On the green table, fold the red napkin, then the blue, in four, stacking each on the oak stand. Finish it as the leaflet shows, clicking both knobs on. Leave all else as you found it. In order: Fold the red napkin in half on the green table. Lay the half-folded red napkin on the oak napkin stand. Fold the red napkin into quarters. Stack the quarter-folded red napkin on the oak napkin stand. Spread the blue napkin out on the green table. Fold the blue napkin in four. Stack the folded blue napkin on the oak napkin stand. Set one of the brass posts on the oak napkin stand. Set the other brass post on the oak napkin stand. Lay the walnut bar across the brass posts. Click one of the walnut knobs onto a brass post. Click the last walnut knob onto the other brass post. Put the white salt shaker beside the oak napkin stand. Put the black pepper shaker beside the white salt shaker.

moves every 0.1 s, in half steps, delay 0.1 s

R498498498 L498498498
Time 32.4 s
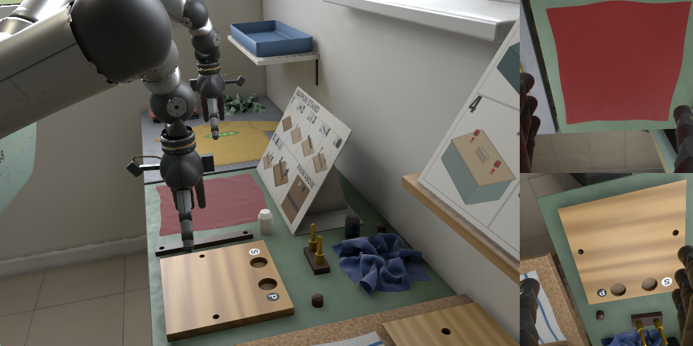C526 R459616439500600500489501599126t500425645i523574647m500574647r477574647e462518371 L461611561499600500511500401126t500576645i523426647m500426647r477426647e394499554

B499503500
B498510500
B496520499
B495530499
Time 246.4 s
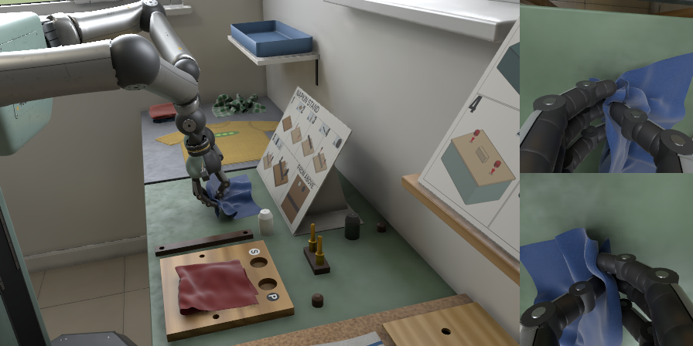C526 R458655528513599503404514476000t500492643i523499644m500509647r477497645e437546463 L449655575513599503597486521000t500512644i523500645m500495647r477503645e411544628

R479520495 L481518494
R494506497 Li500502499
hold
L498498498
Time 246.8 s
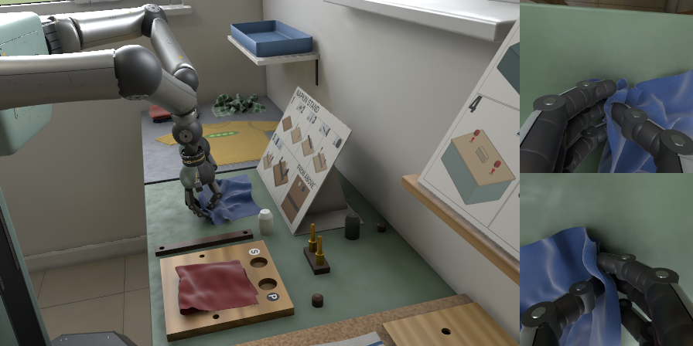C526 R453660527509600502403509476000t500492643i523499644m500509647r477497645e437549464 L445661575509600502597491521000t500513644i523500645m500495647r477503645e412547628

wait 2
R499498496 L499498496
R499500496
R499500496
L500498498
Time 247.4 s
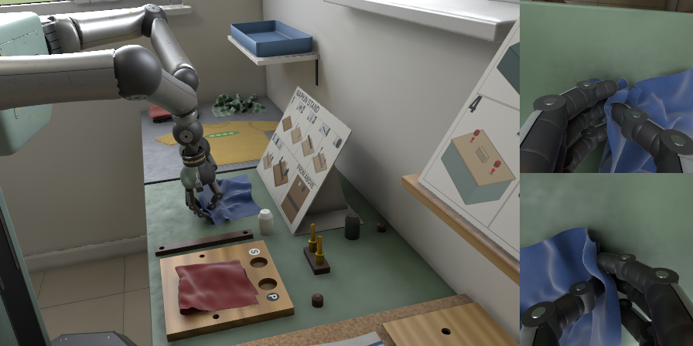C526 R453660527509600502403509476000t500492643i523499644m500509647r477497645e437549463 L445661574509600502597491521000t500513644i523500645m500495647r477503645e412547627

hold
hold
Rt500504498i500501500m500495498r500500499 L496496499t500494497i500499500m500506497r500500499
R496496499t500496500i500511502m500503499r500511502 Lt500502500i500490502m500496499r500489502
R494496497t500484502i500523503m500513500r500524503 L494496497t500512500i500478502m500483499r500476502
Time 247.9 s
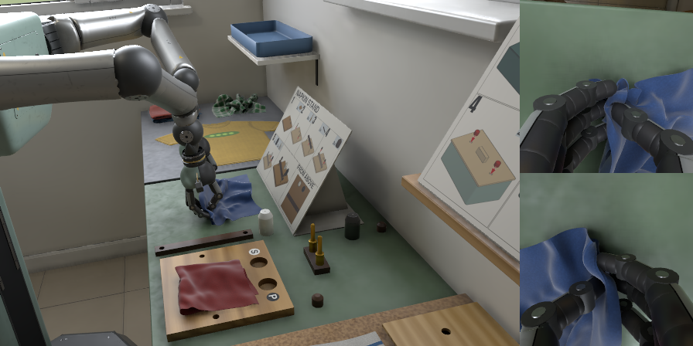C526 R453660527509600502403509476000t500492643i523500645m500509647r477498645e437549463 L445660574509600502597491521000t500513644i523499645m500495647r477502645e412547627

R492496497t500480502i500520502m500517500r500527502 L492496497t500516501i500481501m500479499r500473501
R487496496i500518500r500521500 L487494496t500514501i500482500m500482500r500479500
R481490494m500508500 L483492494i500489500
R473480491 L475480491m500496500
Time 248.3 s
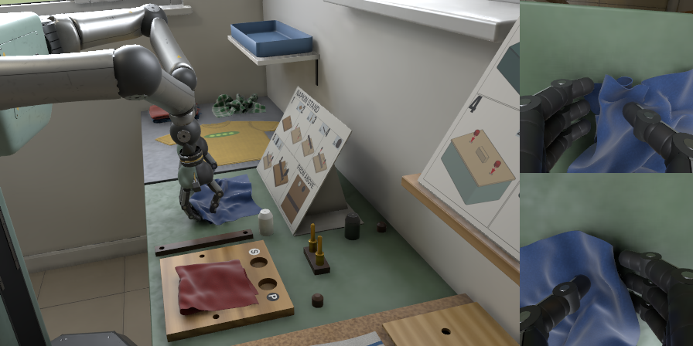C526 R451660526509600502403509476033t500474645i523523647m500525647r477524647e437549463 L443660574509600502597491521033t500526645i523477646m500475646r477476646e411547628

R470466490i500503500 L469466492
R479440493 L477438493e491464505
R493418495500500502500 L492418497500500502500
R517416490499500506500 L510414513499500506500
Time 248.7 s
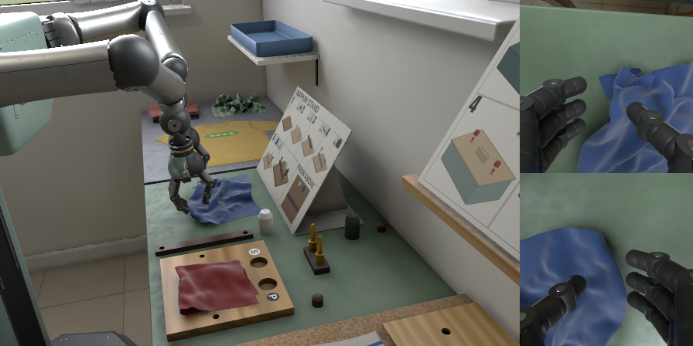C526 R447650525509600502403509476037t500472645i523527646m500527647r477527646e438544460 L438650572509600502597491521038t500529645i523473646m500473646r477473646e409542630

R540428485497500510500e494450489 L520426530497498510500
R548452482498502512500e496468497 L525452537498496512500
R542476482497502510500 L522478531497498510500
R524490487 L513490519499498506500
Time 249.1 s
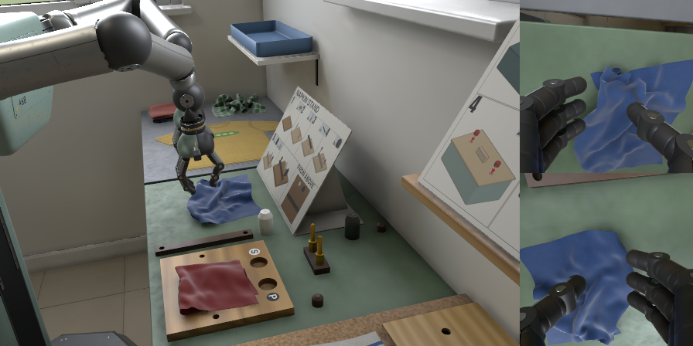C526 R455637522502600501403502476038t500471645i523527646m500527647r477527646e437534457 L442637579502600500597498523038t500529645i523473646m500473646r477473646e404535633

R507496493
hold
hold
hold
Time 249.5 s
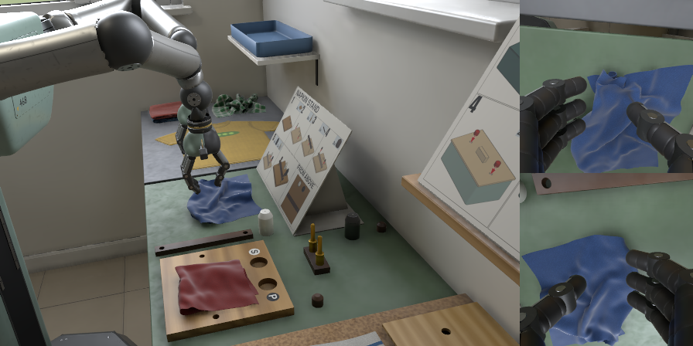C526 R457636521500600500403500476038t500471645i523527646m500527647r477527646e437534456 L443636580500600500597500524038t500529645i523473646m500473646r477473646e403534634

hold
hold
R498500498
R498500498
hold
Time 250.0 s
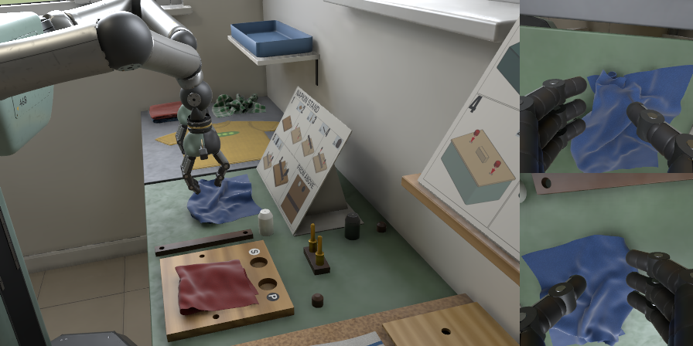C526 R457636521500600500403500476038t500471645i523527646m500527647r477527646e437534456 L444636580500600500597500524038t500529645i523473646m500473646r477473646e403534634

hold
R513508506 L516508500
R528520516 L534520502
R542532527 L549532504
R553538531 L561538504
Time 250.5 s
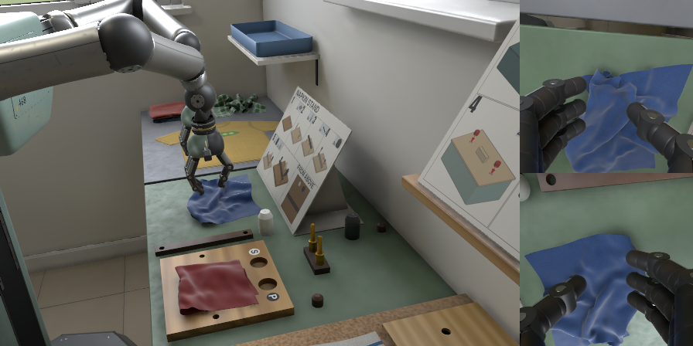C526 R460639523500600500403500476038t500471645i523527646m500527647r477527646e437536460 L447639581500600500597500524038t500529645i523473646m500473646r477473646e405536632

R559542537500500500500 L569542503e543518460
R562546538 L571544505e546520452
R555544533 L563540504
R544538527 L551536503
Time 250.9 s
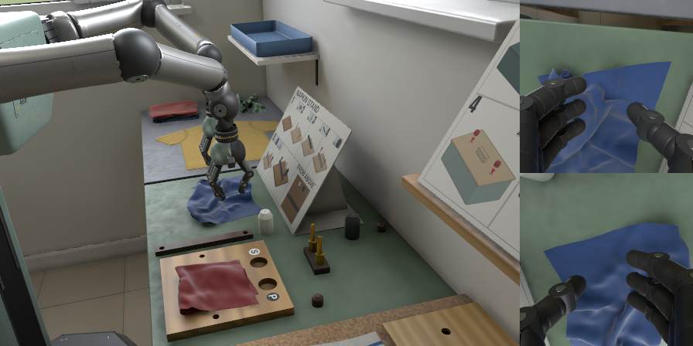C526 R473648531499600500403499477038t500471645i523527646m500527647r477527646e435545475 L462648582499600500597501524038t500529645i523473646m500473646r477473646e414539624

R529526518 L532528500
R513522510 L516522498
R504512501 L504512499
L500502498
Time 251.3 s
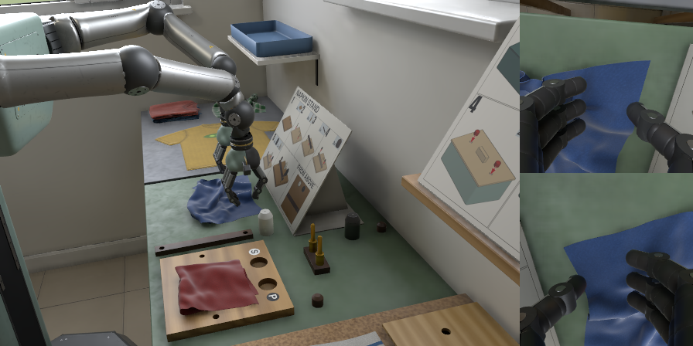C526 R481656535500600500403499477038t500471645i523527646m500527647r477527646e430554487 L471656583500600500597500524038t500529645i523473646m500473646r477473646e418544619

L498498498
hold
hold
hold
R495498495
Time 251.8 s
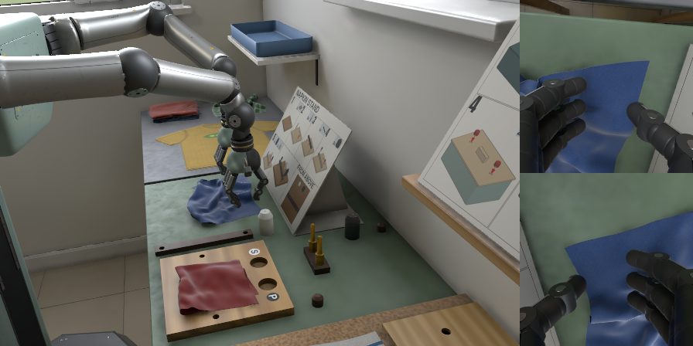C526 R481656535500600500403500476038t500471645i523527646m500527647r477527646e430555488 L471656583500600500597500524038t500529645i523473646m500473646r477473646e419544619

R493496495
hold
hold
hold
R497508496 L498506498
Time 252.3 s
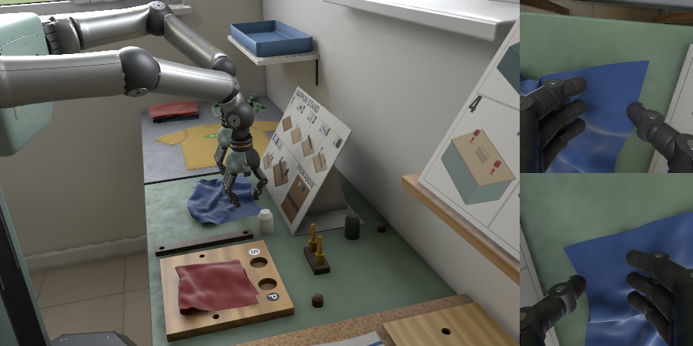C526 R481656535500600500403500477038t500471645i523527646m500527647r477527646e430554487 L471656583500600500597500524038t500529645i523473646m500473646r477473646e419544619

R497522496 L498520498
R496528497 L498528498
R496526497 L500528498
R496522497 L498522498
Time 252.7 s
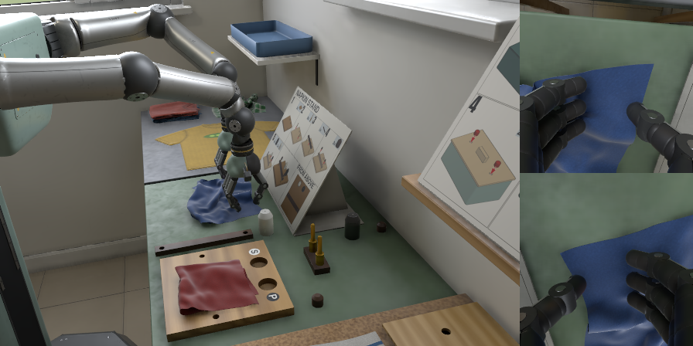C526 R481660535500600500403500477038t500471645i523527646m500527647r477527646e429557488 L471660583500600500597500524038t500529645i523473646m500473646r477473646e419547618

R496512499 L498512498
R496510499 L498508500
R496508499 Lr500500501
L498506500i500500501m500500501
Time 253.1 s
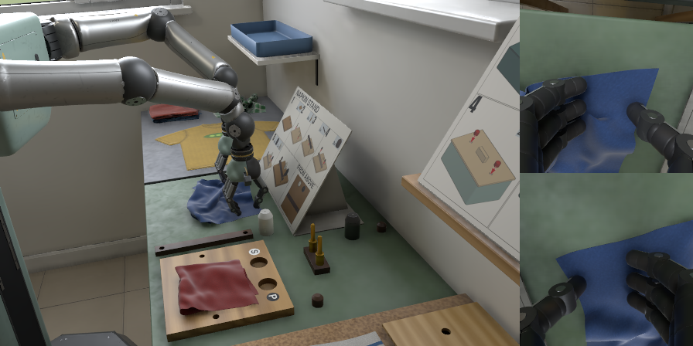C526 R481662535500600500403500477037t500472645i523527646m500527646r477527646e428560490 L471663583500600500597500524038t500529645i523473646m500473646r477473646e420549617

hold
Ri500500501
hold
Rm500501501r500500501
Rt500503500i500498500m500497500r500497500 Lt500497500i500503500m500503500r500503500
Rt500504500i500496500m500495500r500495500 L498508500t500495500i500505500m500505500r500504500
Ri500496500 Lr500504500
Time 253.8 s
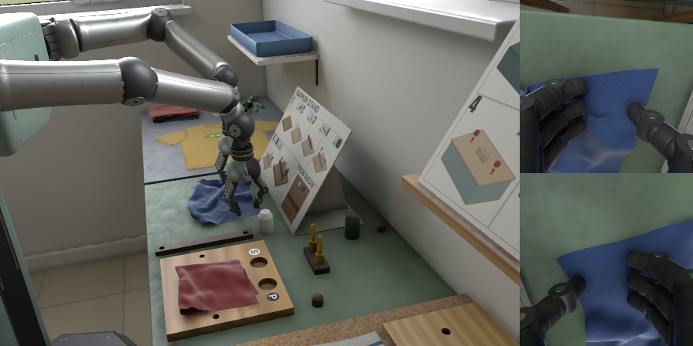C526 R481662535500600499403500477037t500472645i523526646m500526646r477527646e428560490 L471663583500600499597501524037t500529645i523474646m500474647r477474646e420549617

Rt500504500i500496500m500495500r500495500 Lt500495500i500504500m500505500r500504500
R497508496t500504500i500496500m500496500r500496500 Lt500495500i500504500m500505500r500504500
Rt500504500i500496500m500496500r500496500 Lt500495500i500504500r500504500
Rt500504500m500496500r500496500 Lt500495500i500504500m500504500r500504500
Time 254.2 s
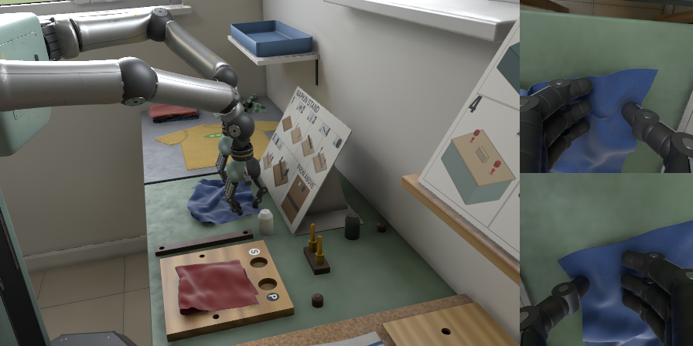C526 R481662535500600500403500476028t500475645i523522646m500521646r477521646e428560490 L471663583500600500597500524026t500523645i523478646m500479646r477478646e420549617

R496506497500500502500t500504500i500496500m500496500r500496500 L498506498t500495500i500504500m500504500
Ri500497501m500496501r500496501 L496506499500500502500t500495500m500504501r500503501
Rt500504501i500497501m500496501r500496501 Lt500495500i500503501m500504501r500503501
Ri500496500m500496500r500495500 Lt500495500i500503501m500504500r500504501
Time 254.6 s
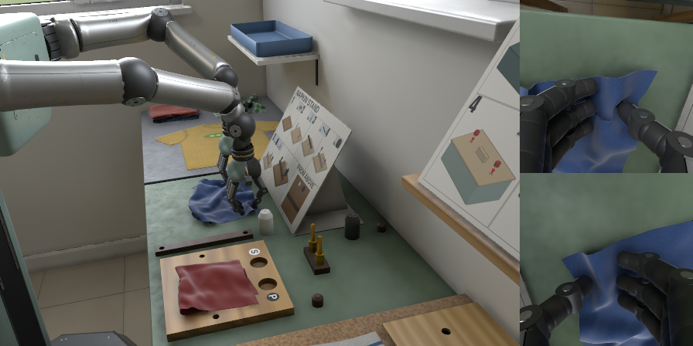C526 R481663535500600500403500476020t500479644i523518646m500517646r477517646e428560490 L471663583500600500597500524018t500520645i523483646m500483646r477481646e420549617

R496508497t500504500i500496500m500495500r500495500 Lt500495500i500504500m500505500r500505500
Rt500505500i500495500m500495500r500494500 Lt500495500i500505500m500505500r500505500
Rm500495500r500495500 Lt500495500i500505500m500505500r500505500
Rt500504500i500496500m500495500r500495500 Lt500495500i500504500m500505500r500505500
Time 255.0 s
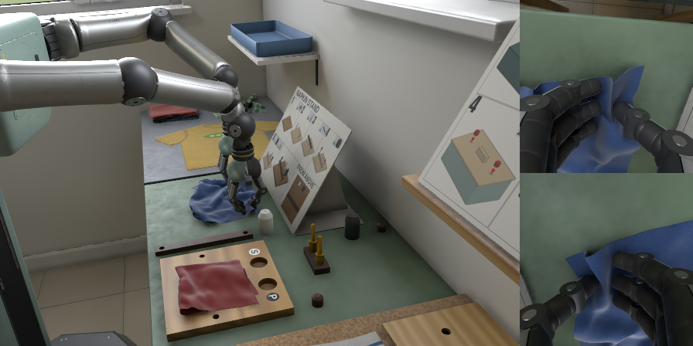C526 R481662535500600500403500476011t500483645i523514646m500511647r477511647e428560490 L471663583500600500597500524009t500515645i523487646m500488647r477486646e420549617

R495506495t500504500i500496500m500495500r500495500 Lt500494500i500504500m500505500r500505500
Rt500504500i500496500m500495500r500495500 Lt500494500i500504500m500505500r500505500
Ri500496500m500495500r500495500 Lt500494499i500504500m500506499r500505500
Rt500504501i500496501m500495500r500495500 Lt500493499i500505500m500502499r500505500
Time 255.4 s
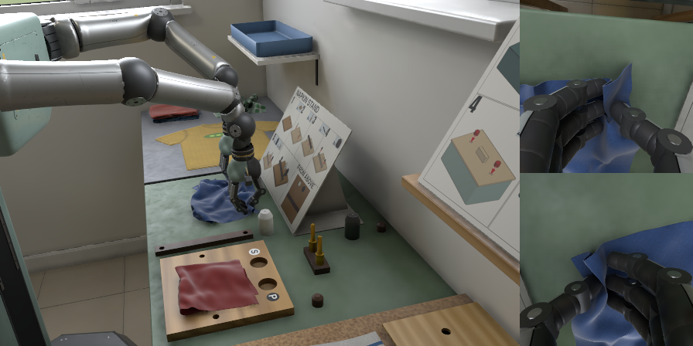C526 R481662535500600500403500476001t500487644i523509646m500506646r477505647e428560490 L471662583500600500597500524002t500512646i523492646m500492647r477492647e420549617

Rt500499501i500496501m500499500 Lt500498499i500505500r500505500
R496508497t500499500i500495500 Lt500498499i500505500r500505500
Ri500494500 L494506499t500495498i500500499m500504499r500501499
Rt500505498i500499499m500496498r500498499 Lt500491496i500501498m500506498r500502498
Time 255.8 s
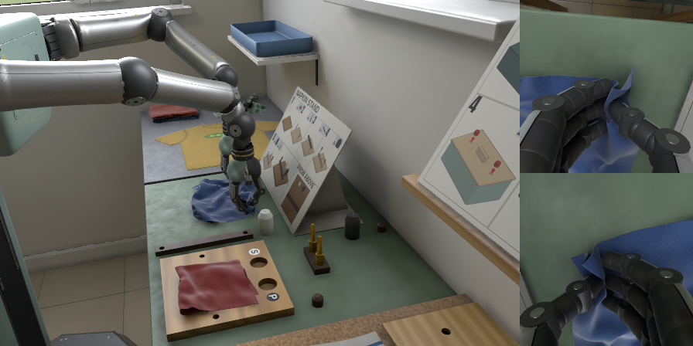C526 R481662535500600500403500476000t500487645i523504647m500505647r477501647e428560490 L471662583500600500597500524002t500511646i523498647m500492647r477497647e420549617

Rt500509497i500499498m500494498r500496498 Lt500487494i500502498m500508497r500504497
Rt500512496i500498498m500493498r500495498 Lt500487495i500503499
Rm500492497r500496498 Lt500488495
hold
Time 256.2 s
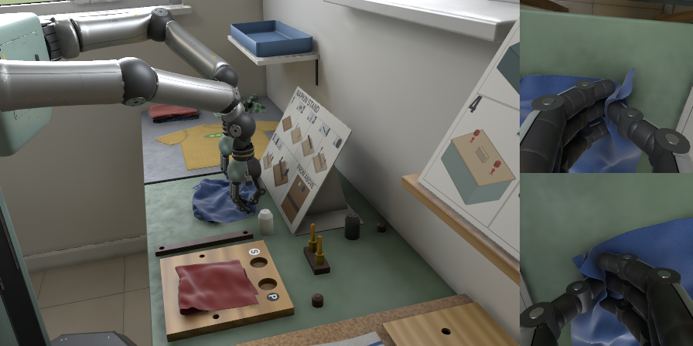C526 R481662535500600500403500476000t500488645i523501645m500506647r477498645e428560490 L471663583500600500597500524000t500509645i523499645m500492647r477499645e420549617

R493504495
R493492495 L496492501
R494478497 L496476499
R496460497 L498458498
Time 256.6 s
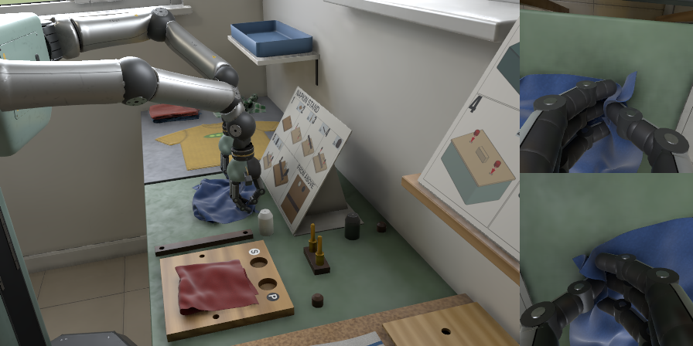C526 R481662535499600500403499476000t500489645i523500644m500507647r477496644e429559490 L471662583499600500597501524000t500508645i523500645m500491647r477499645e420548617

R496446497 L496448499
R495444495 L496446499
R496452497 L497452496
R497472496500500500500 L498470498
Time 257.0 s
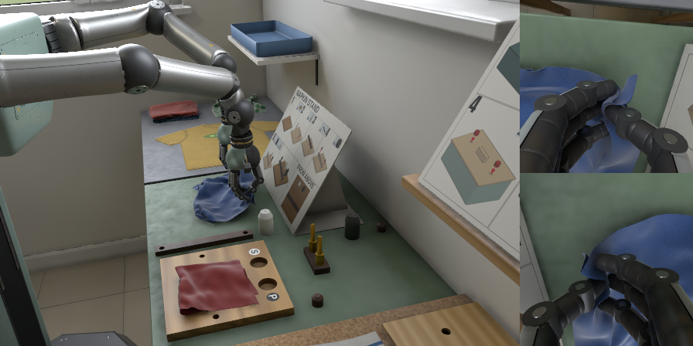C526 R481652535500600500403500476000t500490645i523499644m500507648r477496644e431552486 L471652583500600500597500524000t500508645i523500645m500491648r477499645e418543619

R497490496 L498490500502500500500
hold
hold
hold
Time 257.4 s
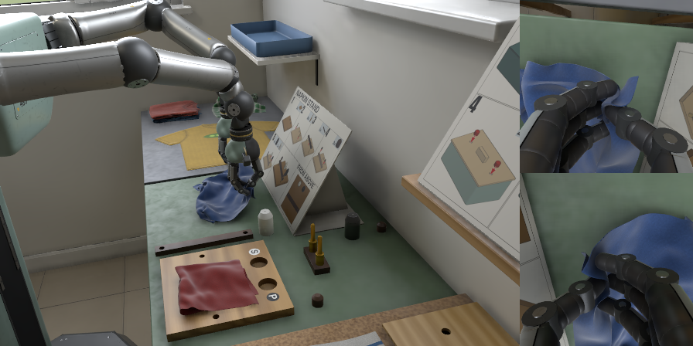C526 R481649535500600500403500476000t500490645i523499644m500507648r477496644e431549485 L471649583500600500597500524000t500508645i523500645m500491648r477499645e417541620

hold
R483480494 L483478494
R468460488 L468458490
R455442484 L458442485e480468519
R449436482 L451436482e478466519
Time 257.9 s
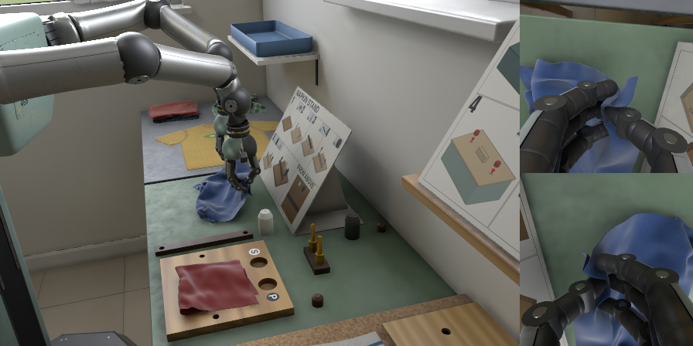C526 R478645535500600500403500476000t500490645i523499644m500507648r477496644e433545481 L468645582500600500597500524000t500507645i523500645m500491648r477499645e415539622

R449432482 L447432483e475466521
R447432483 L446432485e473470522
R447430483e497448462 L448432485e474468520
R449432482e492438469 L448432485e473458512
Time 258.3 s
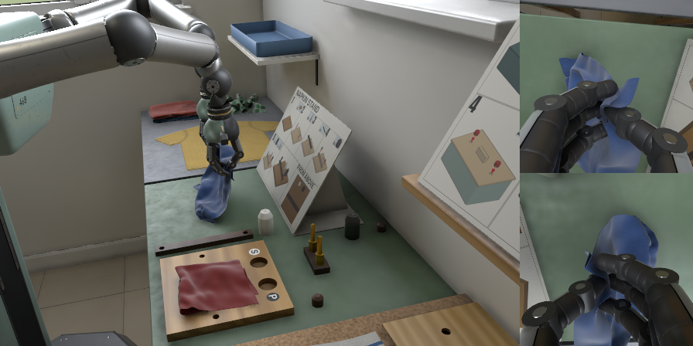C526 R467630531500600500403500476000t500490645i523499644m500507648r477496644e435533469 L457630579500600500597500524000t500507644i523500645m500491648r477499645e409531627

R449430480e488438471 L448430485e471448508
R447430479e484438472 L448430487e469452508
R449430478e480436472 L448430489e467450506
R451430478e480444472 L448430489e464450505
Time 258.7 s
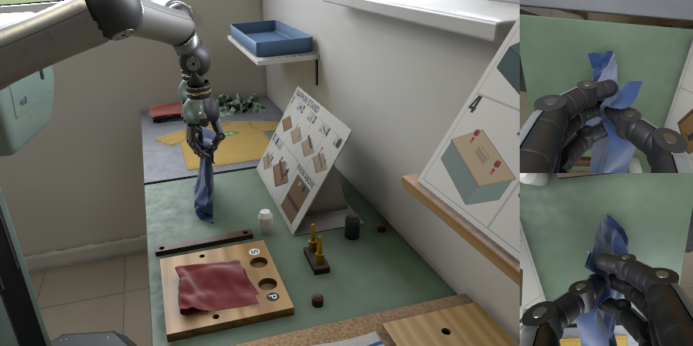C526 R456616528500600500403500476000t500490645i523499644m500507648r477496644e432519461 L446616576500600500597500524000t500507644i523500645m500491648r477499645e402521630

R450432476e476444473 L446430491e460450503
R452432476e470440474 L448432491e458450503
R454432476e472446473 L448432491e458454502
R454436476 L451436492e456454500
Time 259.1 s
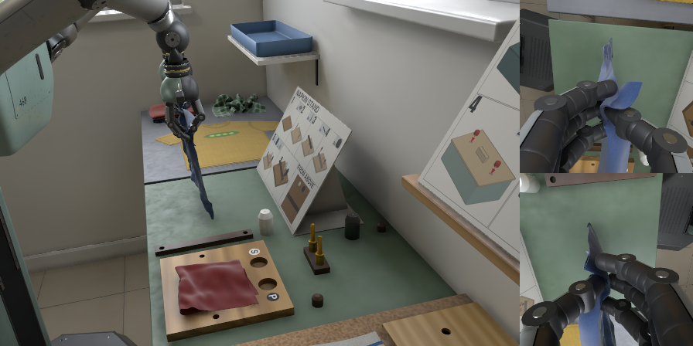C526 R446601523500600500403500477000t500490645i523499644m500507648r477496644e426506454 L435601574500600500597500524000t500507644i523500645m500491648r477499645e393510632

R461444479 L457444494e460462499
R467452482e476466483 L463452493
R476464487e475466491 L473464493
R483476490e479474495 L481474496
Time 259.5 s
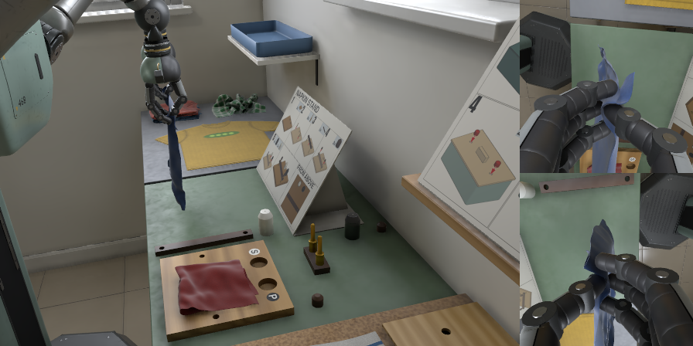C526 R438588519500600500403500477000t500490645i523499644m500507648r477496645e421497449 L426588573500600500597500524000t500507644i523500645m500490648r477499645e383502632

R489488493 L490488497
hold
hold
hold
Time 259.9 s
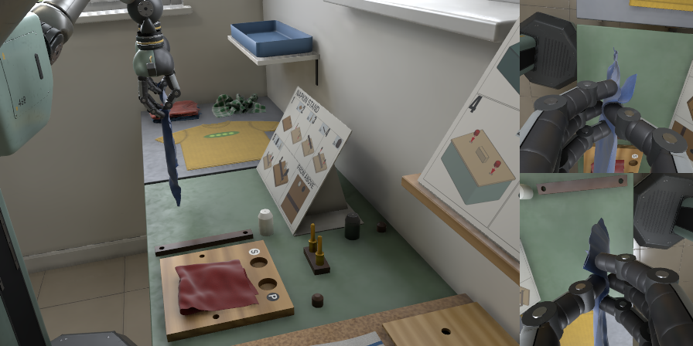C526 R435585518500600500403500477000t500490645i523499644m500507648r477496645e418494447 L423585573500600500597500524000t500507644i523500645m500490648r477499645e381501633

hold
hold
hold
hold
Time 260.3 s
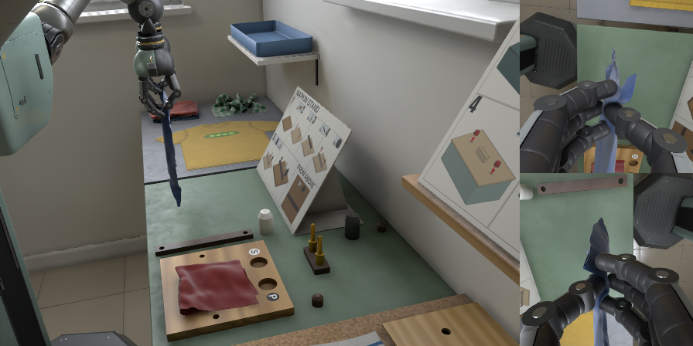C526 R435585518500600500403500477000t500490645i523499644m500507648r477496645e418494447 L423585573500600500597500524000t500507644i523500645m500490648r477499645e381501633

hold
L498498498
hold
hold
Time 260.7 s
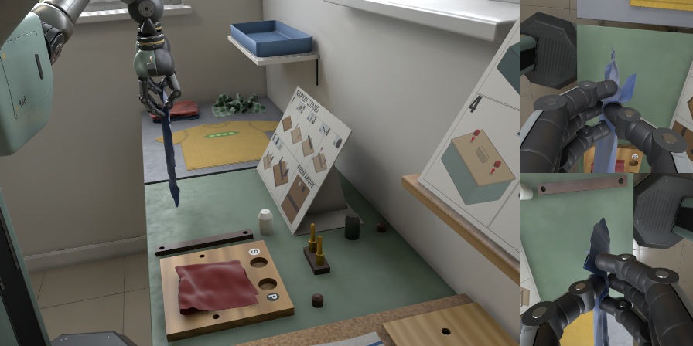C526 R435585518500600500403500477000t500490645i523499644m500507648r477496645e418494447 L423585573500600500597500524000t500507644i523500645m500490648r477499645e381501633

hold
hold
hold
hold
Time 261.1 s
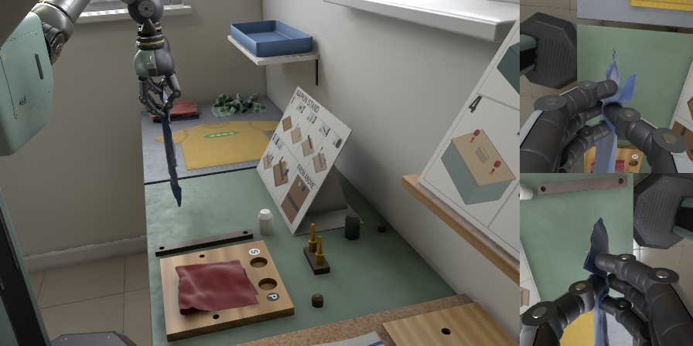C526 R435585518500600500403500477000t500490645i523499644m500507648r477496645e418494447 L423585573500600500597500524000t500507644i523500645m500490648r477499645e381501633

hold
hold
hold
hold
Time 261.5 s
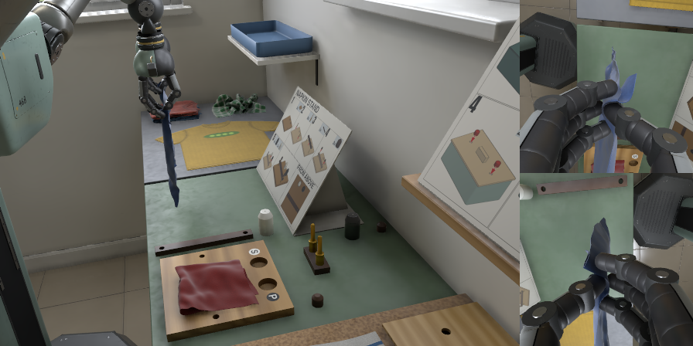C526 R435585518500600500403500477000t500490645i523499644m500507648r477496645e418494447 L423585573500600500597500524000t500507644i523500645m500490648r477499645e381501633

hold
hold
hold
hold
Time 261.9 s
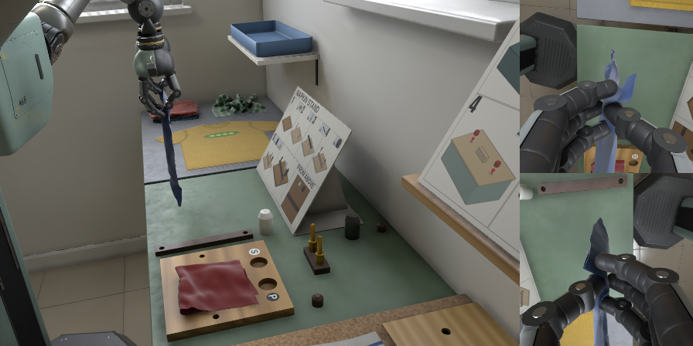C526 R435585518500600500403500477000t500490645i523499644m500507648r477496645e418494447 L423585573500600500597500524000t500507644i523500645m500490648r477499645e381501633

hold
hold
hold
hold
